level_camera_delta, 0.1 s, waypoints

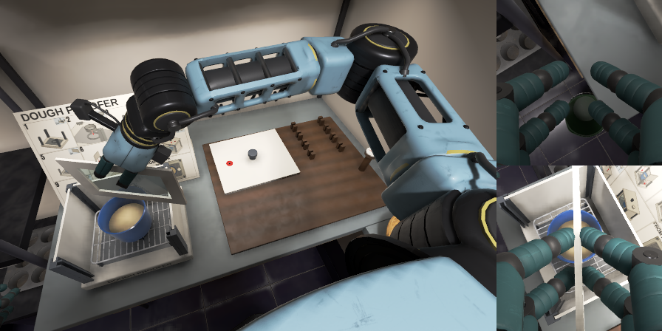R -242 344 265, -63 77 9, 14 0 99, 0, tips 18 -9 130, 19 6 131, -19 7 130, -19 -7 130. L -522 567 82, 9 87 48, 97 3 -24, 16, tips 19 16 131, 19 -16 131, -19 -16 131, -19 16 131. Base. Head -32 52. Camera 657, 0 79 62, 100 0 0

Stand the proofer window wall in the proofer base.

R481501456500476500500t500517492i500474484m500474484r500526483 L501500500500500500501t500500500i500499500m500499500r500501500 B500500500 E501500
